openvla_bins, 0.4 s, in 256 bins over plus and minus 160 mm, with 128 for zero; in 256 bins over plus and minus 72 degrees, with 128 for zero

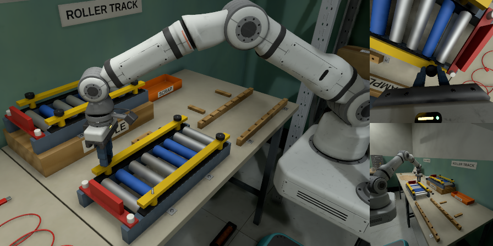R -220 98 809, -2 85 52, -15 51 -85, 28. Base. Camera 622, 2 -85 -52

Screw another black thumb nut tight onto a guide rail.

128 128 128 127 159 147 44 128 128 128
